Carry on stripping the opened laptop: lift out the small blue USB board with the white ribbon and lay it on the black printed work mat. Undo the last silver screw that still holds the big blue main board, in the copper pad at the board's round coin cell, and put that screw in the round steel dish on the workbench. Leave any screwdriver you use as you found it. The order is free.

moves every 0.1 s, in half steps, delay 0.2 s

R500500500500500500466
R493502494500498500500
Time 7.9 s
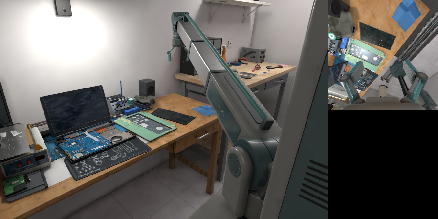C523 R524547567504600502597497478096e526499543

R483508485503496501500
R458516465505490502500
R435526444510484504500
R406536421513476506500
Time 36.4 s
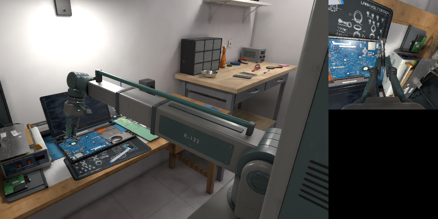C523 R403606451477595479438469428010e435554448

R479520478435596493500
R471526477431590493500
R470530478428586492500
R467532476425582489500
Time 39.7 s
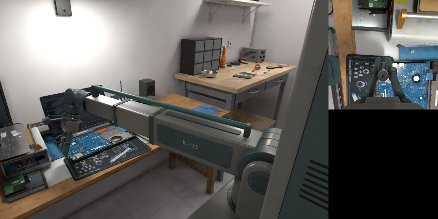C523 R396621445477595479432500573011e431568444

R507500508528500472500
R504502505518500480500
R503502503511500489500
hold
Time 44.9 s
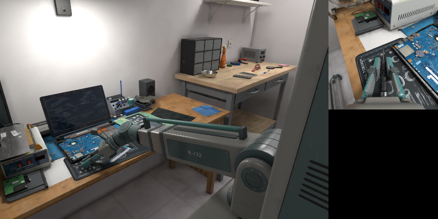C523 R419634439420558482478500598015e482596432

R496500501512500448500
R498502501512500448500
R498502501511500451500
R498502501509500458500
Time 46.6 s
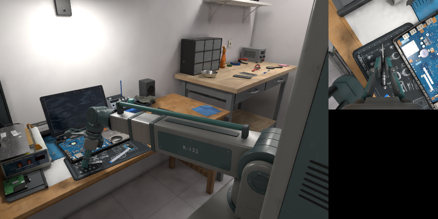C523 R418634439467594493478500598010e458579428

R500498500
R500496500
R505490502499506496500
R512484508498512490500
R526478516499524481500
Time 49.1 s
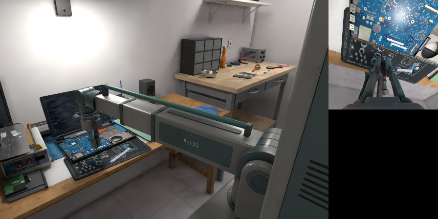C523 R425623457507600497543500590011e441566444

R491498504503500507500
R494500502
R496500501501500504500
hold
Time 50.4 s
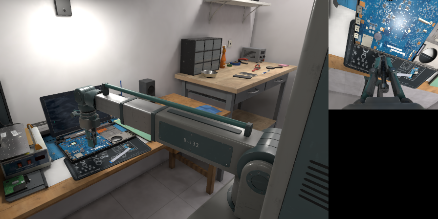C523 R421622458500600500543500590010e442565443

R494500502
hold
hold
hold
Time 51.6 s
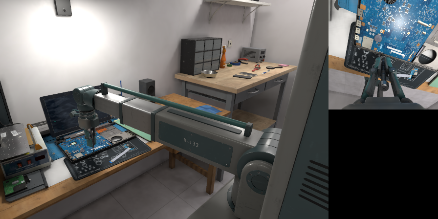C523 R420622459500600500543500590009e440565444

R487474505500498500500
R470472512
R452474521502496499500
R438482527502496499500
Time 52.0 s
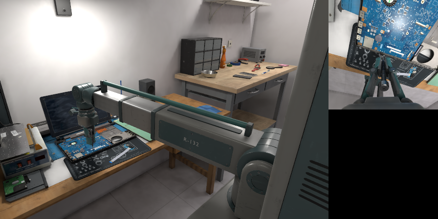C523 R419618459500600500542500591009e440563444

R431490532502496499500
R436498529502496499500
R446504526
R462510517
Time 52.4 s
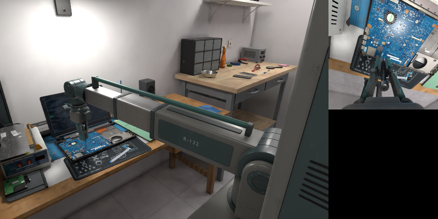C523 R410616463500600501541499591009e431560448

R473512513
R484512508
R491508506
hold
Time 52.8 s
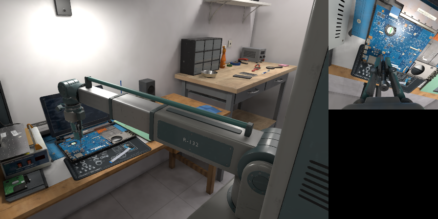C523 R403617466501600501540499592009e424561451

R498502501
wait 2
R500500500501500502500
R500502500
R500502500501500504500
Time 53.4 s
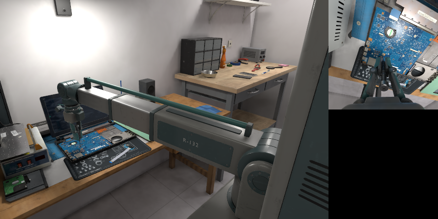C523 R402618467500600501540499592009e422562452

R500504500
R500502500501500504500
R500502500
hold
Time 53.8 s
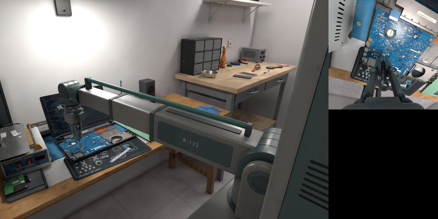C523 R402618467499600502540499592009e423562451

hold
R501502502
R503504501
hold
R502504499
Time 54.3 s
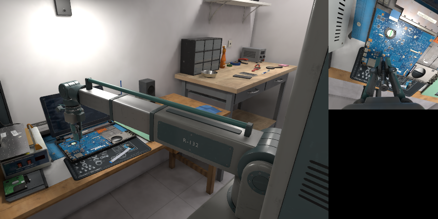C523 R402619467498600502540499592009e424563451

R500506500
R500508500
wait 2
R500510500
R499514498500492500500
R499514498500458500500
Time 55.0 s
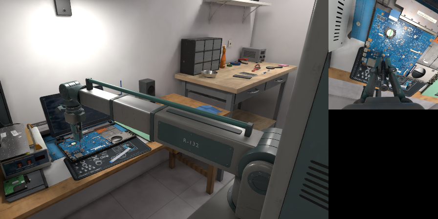C523 R403619467498600503540499592009e424563451

R499514496500416500500
R500514494500384500500
R500514494500370500500
R498514494500364500500
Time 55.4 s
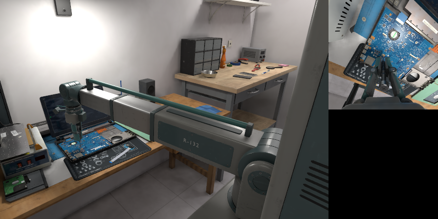C523 R403619467497600502515498599009e424563451

R494514496497364499500
R493514498497362499500
R494514500497368499500
R496512500500388500500
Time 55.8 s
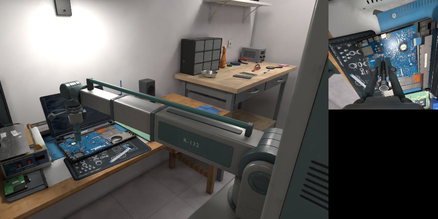C523 R402619466497600500444498583009e425563451

R497512499500412500500
R499512496500432500500
R499512496498440501500
R499512496498442501500
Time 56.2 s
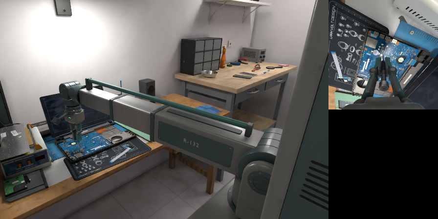C523 R402619466498600498407499536009e423563452

R500512496498442501500
R500512496498444501500
R500512496498444501500
R500512496498444501500
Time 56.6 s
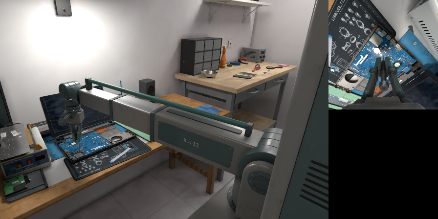C523 R402619465498600498400499504009e423563452

R502512495497444499500
R502512495497444499500
R502512495499444498500
R502512495499444498500
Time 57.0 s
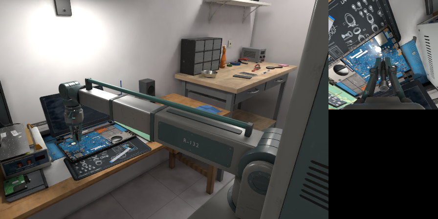C523 R402619465499600497404498474009e423563452

R502512495497444499500
R503512497497444499500
R503512497497444499500
R506512498499444498500
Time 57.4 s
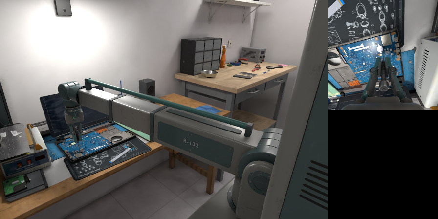C523 R403619464500600497416499445009e423563451

R506512498499444498500
R506512498499444498500
R506512498499446498500
R504512499499460498500
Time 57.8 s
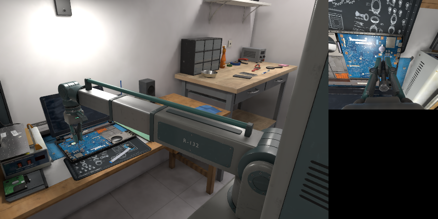C523 R403619464501600498437499422009e423563451

hold
hold
hold
hold
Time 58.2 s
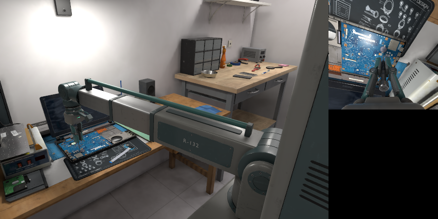C523 R404619464501600498454499411009e423563451

R500506500
R498500501497502499500
R498494501497510499500
R498488501499526498500
R500486500500560500500
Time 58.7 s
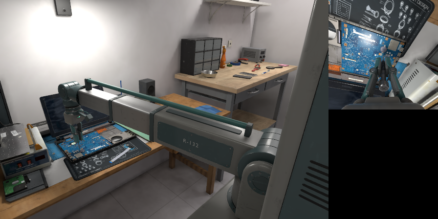C523 R404619464502600497454498411009e423563451

R499488498500594500500
R497494499500618500500
R497496499500628500500
R496500501500632500500
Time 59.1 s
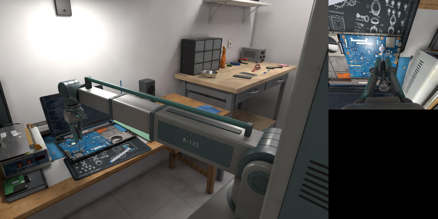C523 R404617464501600497427498432009e423562451

R496500501500632500500
R497500503500632500500
R497500503500632500500
R498500505500634500500
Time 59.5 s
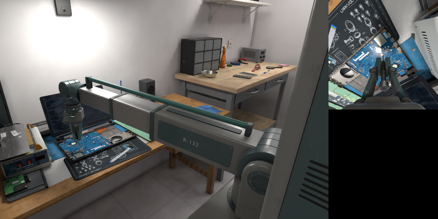C523 R403617464499600497400499498009e424561451

R498500505500634500500
R498500505501634502500
R500500506501634502500
R500500506501634502500
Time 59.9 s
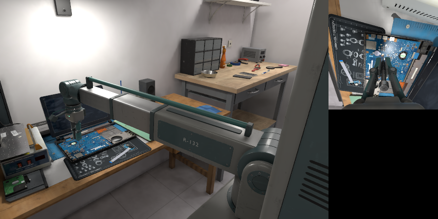C523 R402617465497600499425499567009e424561451

R501500508500632500500
R501500508500632500500
R501500508500626500500
R501500504500592500500
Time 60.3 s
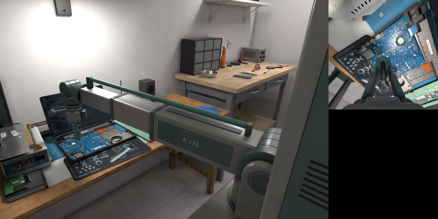C523 R403617466497600501490498600009e425561451

R501500502500552500500
hold
hold
hold
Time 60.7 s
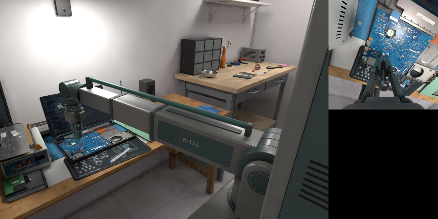C523 R403617467498600503538498592009e424561451

hold
R502504499
R502506499
R502508499
R500508500
hold
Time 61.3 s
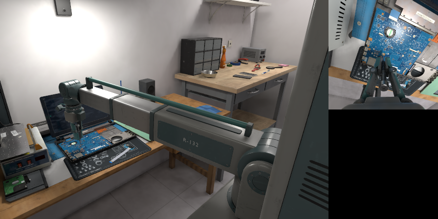C523 R403618467498600503539498592009e425562451

hold
hold
hold
hold
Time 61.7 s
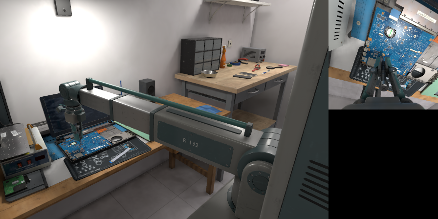C523 R403619467498600503539498592009e425563451

R500502500
hold
R500504500
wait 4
R500504500
R500508500
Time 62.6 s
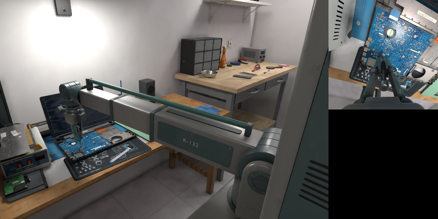C523 R403619467498600503539498592009e425563451

R500510500
R500514500500494500500
R500514500500458500500
R499514498500418500500
R499514496499384498500
R499514496499370498500
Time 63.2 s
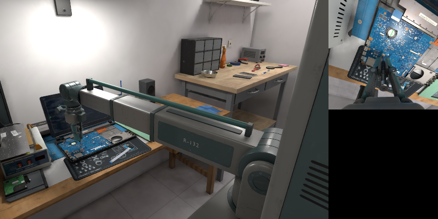C523 R403619467497600503529498596009e425563451

R499514496499364498500
R497514499498364501500
R496514500498364501500
R496514501498370501500
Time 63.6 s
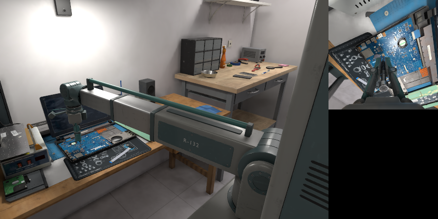C523 R403619466497600501460498592009e425563451

R494514502500404500500
hold
hold
R494514502501492504500
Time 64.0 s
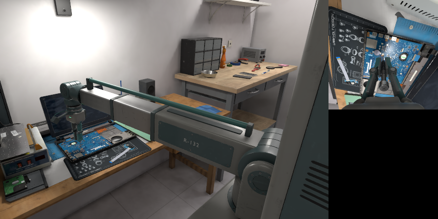C523 R403619466499600498413500549009e424563453

hold
hold
hold
hold
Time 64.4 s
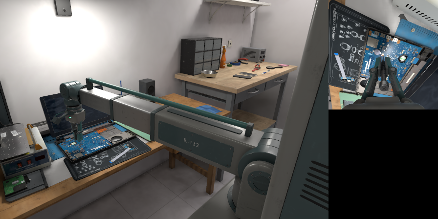C523 R403619465499600498410500545009e424563452

hold
hold
R491514504500482504500
R489514504500464504500
